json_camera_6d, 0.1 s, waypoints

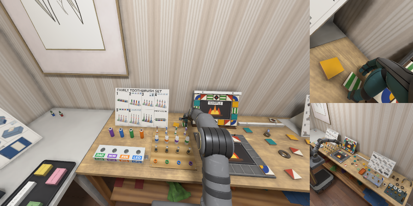R 239 155 816, 0 82 57, 10 -57 82, 53, tips 13 6 105, 18 72 106, 4 72 105. Base. Camera 616, 0 -83 -55
{"arm": {"position": [0.239, 0.155, 0.816], "rotation": [-0.995, -0.059, 0.083, 0.102, -0.566, 0.818], "gripper": 0.053, "thumb": [0.013, 0.006, 0.105], "index": [0.018, 0.072, 0.106], "middle": [0.004, 0.072, 0.105]}, "base": [0.000, 0.000, 0.000]}

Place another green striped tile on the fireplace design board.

{"arm": {"position": [0.239, 0.166, 0.824], "rotation": [-0.995, -0.054, 0.087, 0.102, -0.562, 0.821], "gripper": 0.054, "thumb": [0.013, 0.006, 0.105], "index": [0.018, 0.072, 0.106], "middle": [0.004, 0.072, 0.105]}, "base": [0.000, 0.001, 0.000]}
